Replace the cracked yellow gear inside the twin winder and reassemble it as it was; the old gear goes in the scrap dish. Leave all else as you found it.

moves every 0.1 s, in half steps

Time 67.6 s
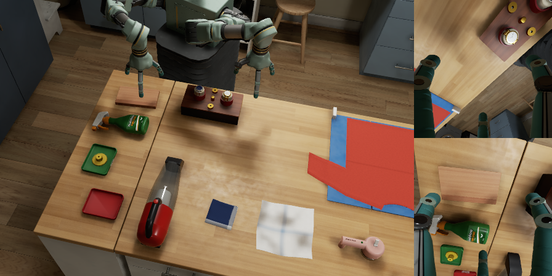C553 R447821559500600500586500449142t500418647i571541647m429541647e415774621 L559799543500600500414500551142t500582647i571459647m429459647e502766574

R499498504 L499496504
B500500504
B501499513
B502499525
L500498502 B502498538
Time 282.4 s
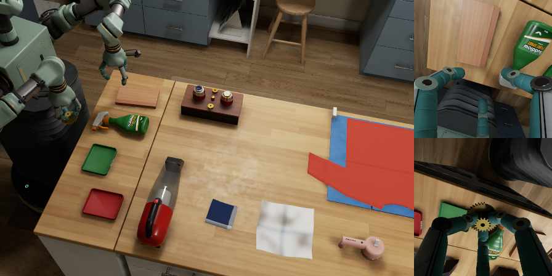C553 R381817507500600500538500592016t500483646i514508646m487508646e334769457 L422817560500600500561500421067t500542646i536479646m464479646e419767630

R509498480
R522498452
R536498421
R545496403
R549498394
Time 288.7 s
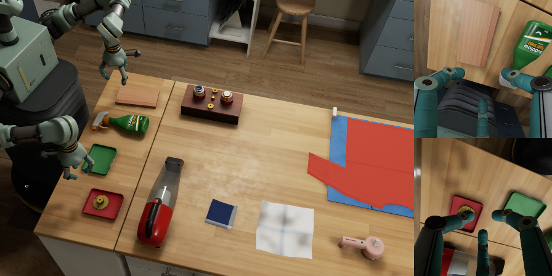C553 R400823449500600500538500592034t500475646i522512646m479512646e330776451 L422817560500600500561500421067t500542646i536479646m464479646e419767630

hold
R499498504
hold
hold
hold
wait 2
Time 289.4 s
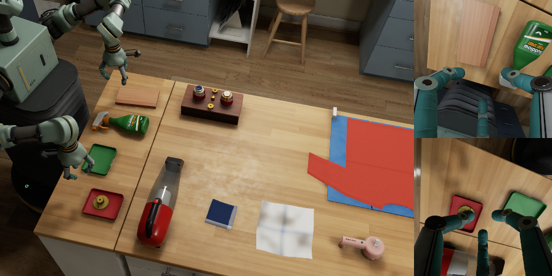C553 R400824449500600500538500592034t500475646i522512646m479512646e330776451 L422817560500600500561500421067t500542646i536479646m464479646e419767630

hold
hold
hold
hold
hold
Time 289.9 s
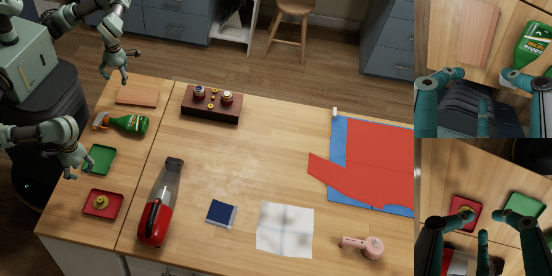C553 R400824449500600500538500592034t500475646i522512646m479512646e330776451 L422817560500600500561500421067t500542646i536479646m464479646e419767630

done
